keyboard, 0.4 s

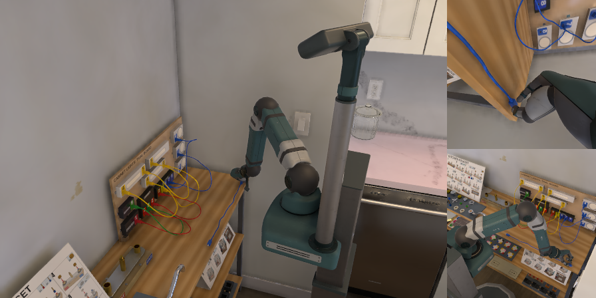R 97 1066 1678, 31 78 55, -85 -4 53, 2, tips 16 34 122, 16 59 124, 6 44 73. Camera 1940, 0 47 89, 100 0 0

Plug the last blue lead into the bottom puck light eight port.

> a1 f7 s1 z11 thumb -2 -15 4 index -3 14 4 middle 0 0 3
